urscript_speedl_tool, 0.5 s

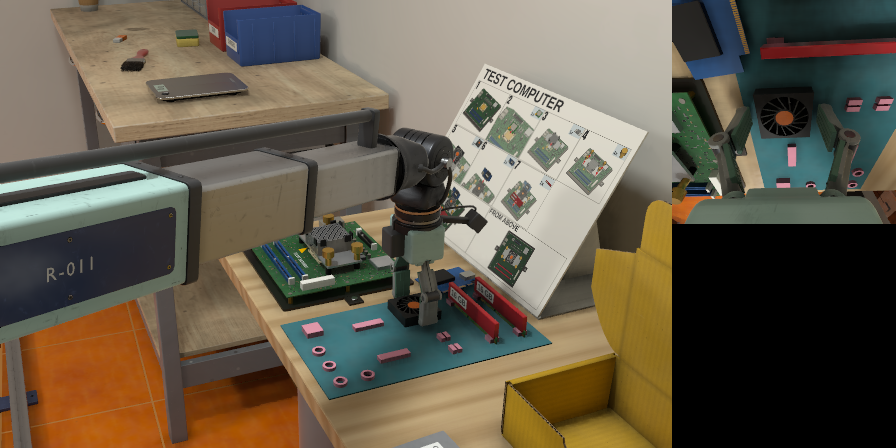R 110 613 1051, 0 100 0, 38 0 -93, 73. Base. Camera 628, 0 42 91, 100 1 0

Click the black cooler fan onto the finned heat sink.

speedl(in_tool([0.000, 0.000, 0.001, 0.00, 0.00, 0.00]), a=5)
rq_move(130)
set_base([0.000, 0.000, 0.000])
